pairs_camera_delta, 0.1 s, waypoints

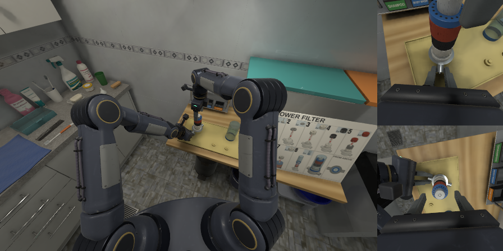R 56 -64 741, 1 65 76, 41 -70 59, 72. L 17 46 816, 49 11 86, 69 55 -47, 21. Base. Camera 680, 0 -65 -76

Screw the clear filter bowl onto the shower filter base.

R: position x=+33 y=-13 z=-29 rotation rx=+0.1 ry=-24.0 rz=-33.6 | L: position x=+0 y=+0 z=-1 rotation rx=+0.1 ry=-0.2 rz=-0.1 grip=-21 | base forward=+0 left=+0 turn_left=+0.0
